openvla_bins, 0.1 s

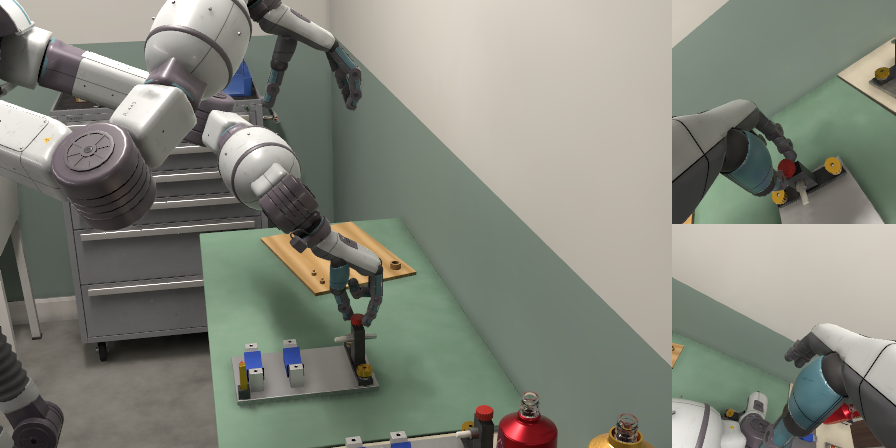R -46 -219 1549, 1 93 37, 100 -2 3, 119, tips 21 -14 152, 30 130 154, 6 130 155. L 39 167 1659, 2 93 37, -98 9 -16, 0, tips 8 -44 153, 37 -73 155, 9 -55 88. Camera 892, -2 -93 -37

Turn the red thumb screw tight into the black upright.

128 128 128 128 128 128 255 128 128 128 128 128 128 128 128 128 128 128 128 128 128 128 0 124 133 129 131 123 129 128 128 128
